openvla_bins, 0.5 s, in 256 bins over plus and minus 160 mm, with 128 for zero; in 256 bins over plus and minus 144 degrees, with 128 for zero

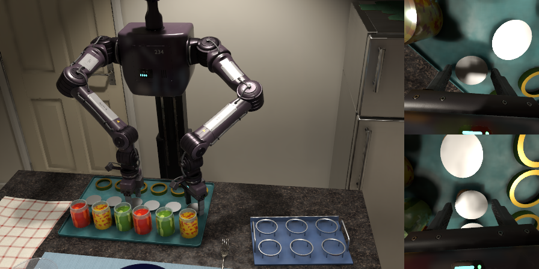R -266 260 1735, 5 87 49, 24 -49 84, 75. L -28 275 1689, 5 87 50, -58 -38 72, 75. Base. Camera 1101, -4 -87 -49

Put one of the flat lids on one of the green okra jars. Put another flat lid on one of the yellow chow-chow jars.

128 128 128 128 128 128 132 128 128 128 128 128 128 132 128 128 128
